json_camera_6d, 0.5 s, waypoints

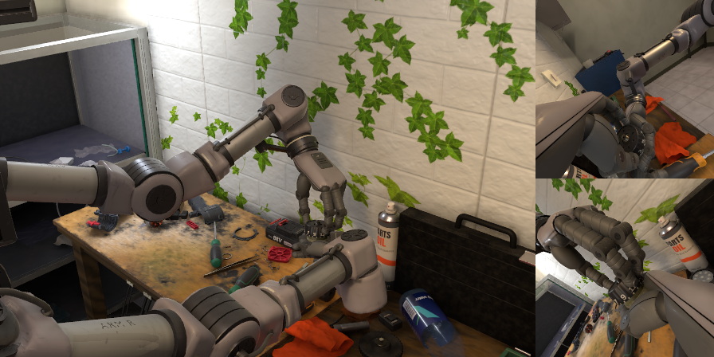R 53 131 1148, -83 -6 55, 55 -23 80, 3, tips 28 65 99, 26 108 122, 5 57 121, -11 54 122, -40 102 103. L 96 86 1113, 0 97 24, -64 -19 75, 45, tips 14 -16 124, 23 -76 125, 5 -77 125, -12 -43 55, -28 -40 51. Base. Camera 1462, -3 -90 -43
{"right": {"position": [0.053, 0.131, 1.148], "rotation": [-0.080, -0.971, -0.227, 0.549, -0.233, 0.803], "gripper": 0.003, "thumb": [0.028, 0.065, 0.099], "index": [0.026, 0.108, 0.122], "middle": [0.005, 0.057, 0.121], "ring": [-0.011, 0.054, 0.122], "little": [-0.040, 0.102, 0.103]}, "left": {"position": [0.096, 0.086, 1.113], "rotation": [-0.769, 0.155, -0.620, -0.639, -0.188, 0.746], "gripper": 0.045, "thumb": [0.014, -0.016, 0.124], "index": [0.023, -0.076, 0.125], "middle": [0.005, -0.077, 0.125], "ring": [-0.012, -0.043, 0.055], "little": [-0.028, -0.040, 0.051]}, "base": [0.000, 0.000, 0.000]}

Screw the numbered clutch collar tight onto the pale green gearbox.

{"right": {"position": [0.054, 0.130, 1.147], "rotation": [-0.079, -0.972, -0.222, 0.545, -0.229, 0.807], "gripper": 0.000, "thumb": [0.029, 0.084, 0.074], "index": [0.026, 0.108, 0.122], "middle": [0.005, 0.050, 0.119], "ring": [-0.011, 0.054, 0.122], "little": [-0.040, 0.102, 0.104]}, "left": {"position": [0.096, 0.086, 1.113], "rotation": [-0.469, 0.211, -0.858, -0.883, -0.128, 0.452], "gripper": 0.055, "thumb": [0.014, -0.011, 0.124], "index": [0.024, -0.083, 0.125], "middle": [0.005, -0.083, 0.125], "ring": [-0.012, -0.042, 0.057], "little": [-0.028, -0.040, 0.052]}, "base": [0.000, 0.000, 0.000]}
